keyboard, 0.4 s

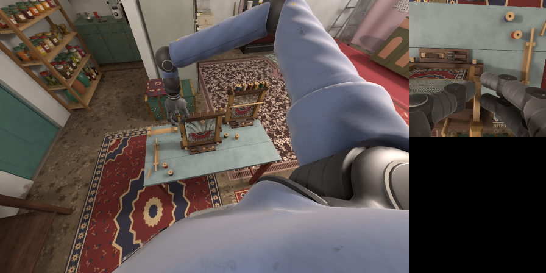R -156 611 558, -2 100 -1, -99 -2 -17, 4, tips 0 -13 176, 15 12 178, -15 14 178. Base. Head -23 53. Camera 994, 0 81 59, 100 0 0

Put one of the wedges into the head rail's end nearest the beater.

> a2 w5 x3
